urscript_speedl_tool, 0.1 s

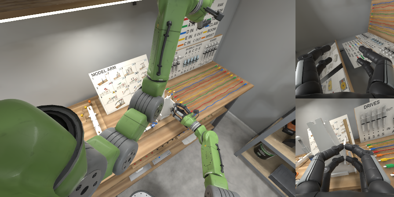R 170 654 502, -57 0 82, 79 27 55, 0, tips 19 -8 146, 18 7 146, -18 8 146, -18 -7 146. L 231 140 559, 68 25 70, -34 94 0, 70, tips 19 43 145, 18 -43 145, -18 -43 145, -18 43 146. Base. Head 29 49. Camera 776, 0 75 66, 100 0 0

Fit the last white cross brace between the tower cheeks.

speedl(in_tool([-0.025, 0.005, 0.004, -0.09, 0.01, -0.09]), a=5) # right
rq_move(255) # right
set_thumb([0.000, 0.000, 0.000]) # right
set_index([0.000, 0.000, 0.000]) # right
set_middle([0.000, 0.000, 0.000]) # right
set_ring([0.000, 0.000, 0.000]) # right
speedl(in_tool([0.000, 0.000, 0.000, 0.00, 0.00, 0.00]), a=5) # left
rq_move(114) # left
set_thumb([0.000, 0.000, 0.000]) # left
set_index([0.000, 0.000, 0.000]) # left
set_middle([0.000, 0.000, 0.000]) # left
set_ring([0.000, 0.000, 0.000]) # left
set_base([0.000, 0.000, 0.00])
set_head([0.00, 0.00])
